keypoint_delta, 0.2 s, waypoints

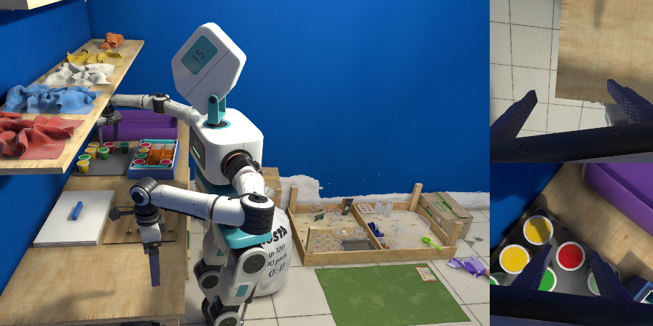R -705 872 1841, -17 96 21, 80 0 60, 69. L -237 794 822, 0 100 0, -37 0 93, 128. Base. Camera 956, 2 47 88, 100 -5 0

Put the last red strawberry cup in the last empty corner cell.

R500500500500500501500500501 L500500500 B500500500
